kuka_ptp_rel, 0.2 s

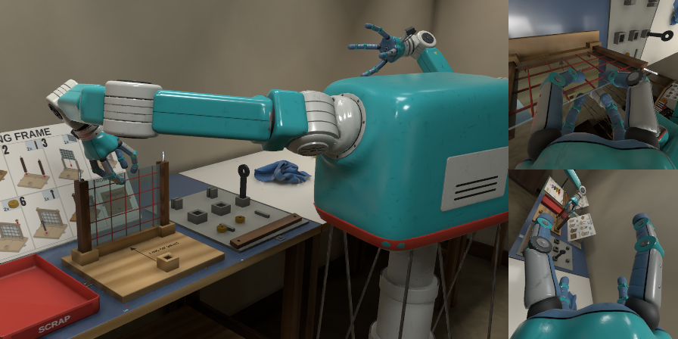R joints 49 50 7 81 -53 87 -139, 496 -288 451, 10 99 -7, 99 -10 7, 126, tips 0 -73 123, 72 0 123, 0 72 123, -72 0 123. L joints 55 89 -61 76 -48 78 -38, 456 484 196, 9 -55 -83, 83 -42 37, 39, tips 0 28 122, 25 0 123, 0 -25 123, -25 0 122. Torso joints 461. Base. Camera -737 916 599, 79 -53 -30, -55 -84 4

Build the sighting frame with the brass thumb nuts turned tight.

R: PTP_REL {A1 -0.01, A2 0.01, A3 0.02, A4 -0.07, A5 0.02, A6 0.04, A7 -0.05}
L: PTP_REL {A1 2.90, A2 1.39, A3 0.44, A4 3.92, A5 -2.33, A6 0.83, A7 5.18}
L: GRIP(68.7)
L: SET_thumb({thumb_x 0.0, thumb_y 3.2, thumb_z 0.5})
L: SET_index({index_x 3.6, index_y 0.0, index_z 0.4})
L: SET_middle({middle_x 0.0, middle_y -3.1, middle_z 0.4})
L: SET_ring({ring_x -3.1, ring_y 0.0, ring_z 0.4})
